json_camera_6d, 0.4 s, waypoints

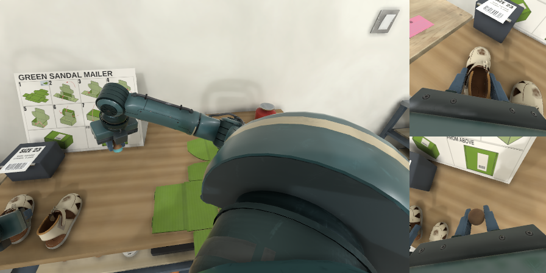R -282 26 596, -34 53 78, 76 -34 56, 27. L -496 214 487, -41 11 91, 85 -31 42, 47. Base. Head -60 38. Camera 496, 0 -79 -61
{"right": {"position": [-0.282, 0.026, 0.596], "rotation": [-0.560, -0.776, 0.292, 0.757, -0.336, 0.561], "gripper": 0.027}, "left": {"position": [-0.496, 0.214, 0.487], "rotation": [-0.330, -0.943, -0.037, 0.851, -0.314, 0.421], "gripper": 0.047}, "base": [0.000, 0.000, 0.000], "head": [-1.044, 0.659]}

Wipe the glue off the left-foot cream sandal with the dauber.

{"right": {"position": [-0.371, 0.059, 0.556], "rotation": [-0.724, -0.668, 0.169, 0.559, -0.425, 0.712], "gripper": 0.000}, "left": {"position": [-0.496, 0.217, 0.488], "rotation": [-0.331, -0.943, -0.032, 0.850, -0.313, 0.423], "gripper": 0.037}, "base": [0.000, 0.000, 0.000], "head": [-1.043, 0.659]}
